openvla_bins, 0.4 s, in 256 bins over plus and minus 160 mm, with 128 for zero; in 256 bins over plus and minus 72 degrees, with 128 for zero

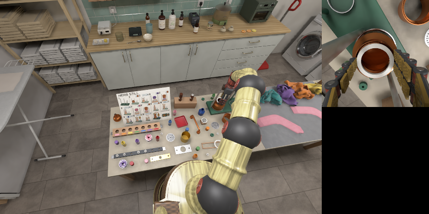R 525 -65 1173, 0 54 84, -37 78 -50, 70. Base. Camera 1895, 0 -53 -85

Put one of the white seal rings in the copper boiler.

128 128 128 128 128 128 160 128 128 128
